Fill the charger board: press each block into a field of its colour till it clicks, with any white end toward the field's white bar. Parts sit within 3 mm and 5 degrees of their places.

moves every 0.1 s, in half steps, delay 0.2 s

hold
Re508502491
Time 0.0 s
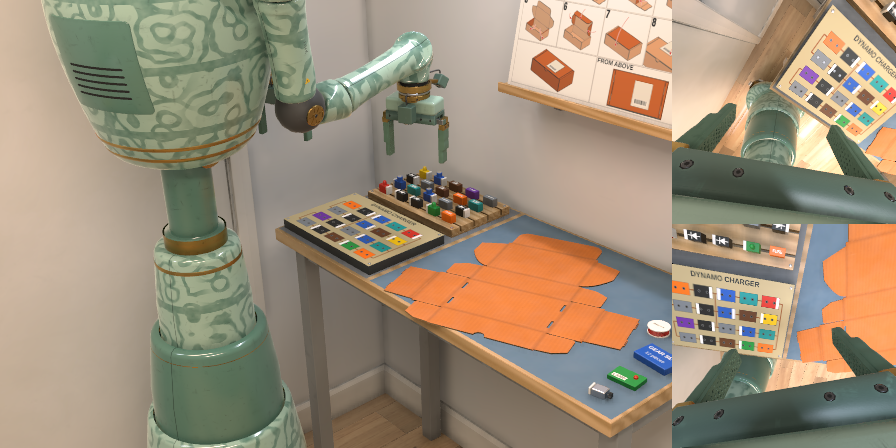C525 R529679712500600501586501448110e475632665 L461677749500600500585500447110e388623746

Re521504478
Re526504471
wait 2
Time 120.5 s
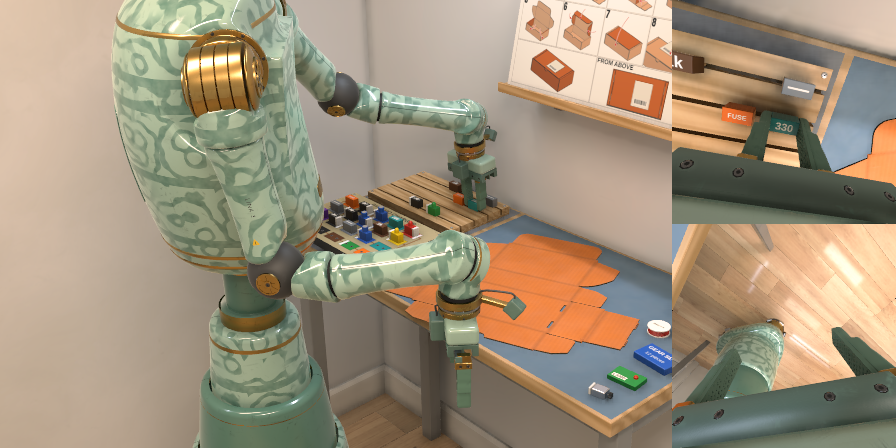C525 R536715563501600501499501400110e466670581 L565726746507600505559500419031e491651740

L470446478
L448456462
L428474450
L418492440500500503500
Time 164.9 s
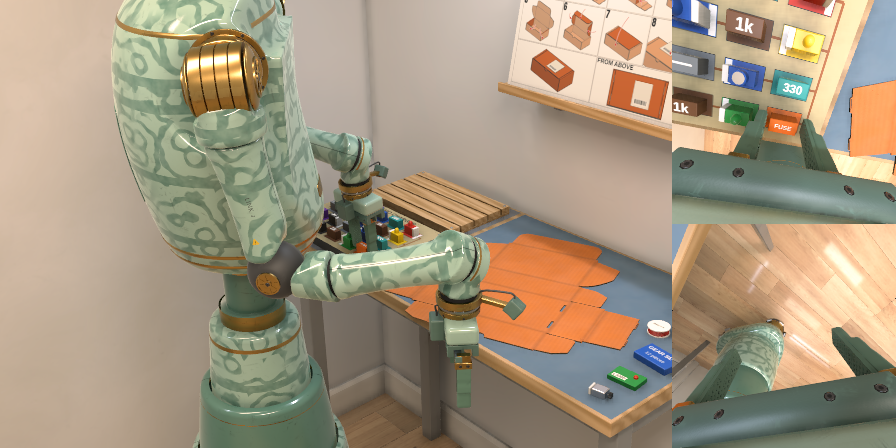C525 R536715563501600501499501400110e466670581 L500724700507600505560500420041e439658741

L508442504
L527438514
L545440523500500500525
L557450529
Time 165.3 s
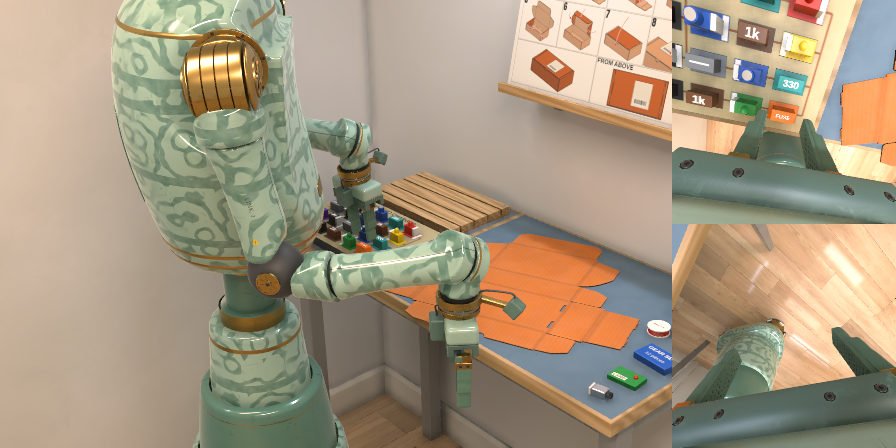C525 R535715563501600501499501400110e466670581 L502714701508600505560500420041e440658742

L554462528501500502533
L539476520
L520488509500500500500
L507494505
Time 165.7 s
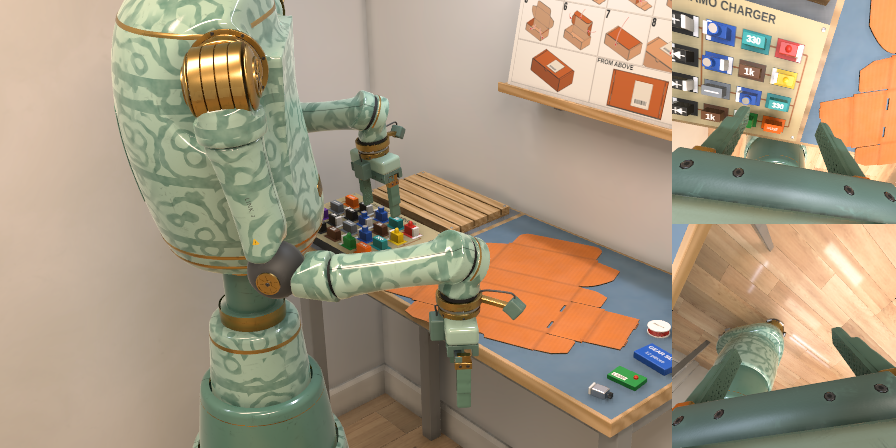C525 R536715563501600501499501400110e466670581 L512705706507600505560500420091e448659743

L501498502
hold
hold
hold
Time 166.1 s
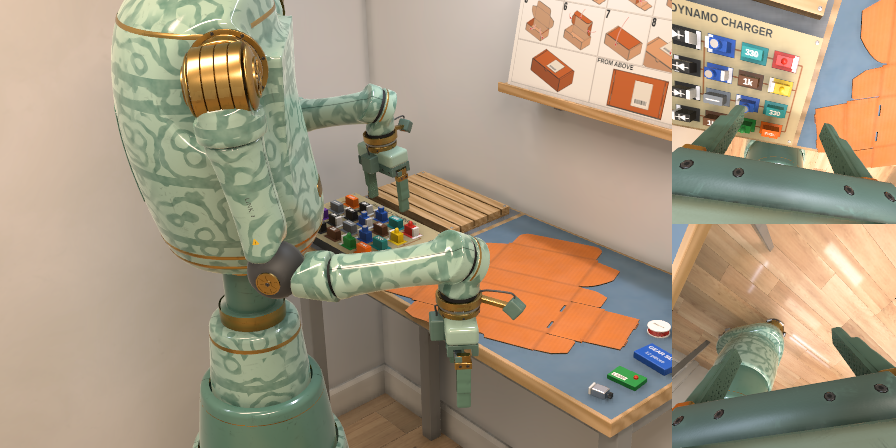C525 R536715563501600501499501400110e466670581 L515703707507600505560500420091e450659743

hold
hold
hold
hold
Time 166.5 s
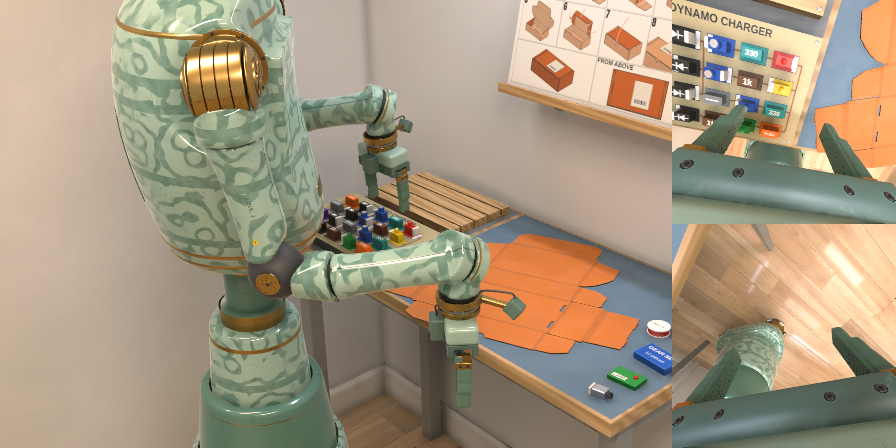C525 R536715563501600501499501400110e466670581 L515703707507600505560500420091e450659743

hold
hold
hold
hold
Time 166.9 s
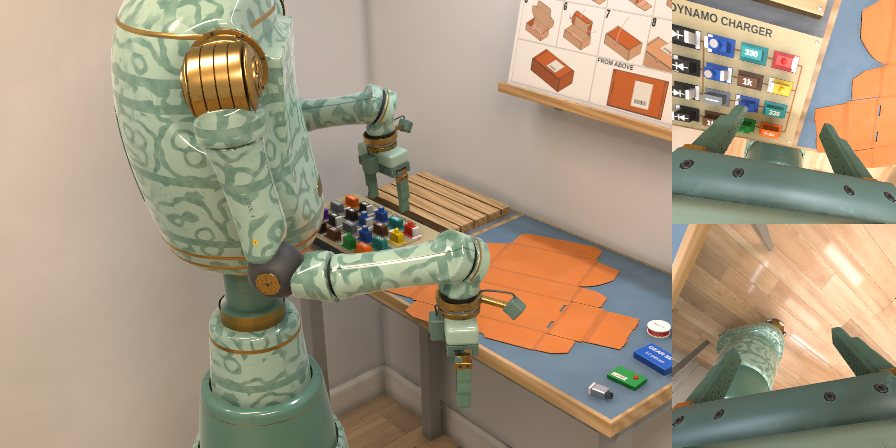C525 R536715563501600501499501400110e466670581 L515703707507600505560500420091e450659743

done
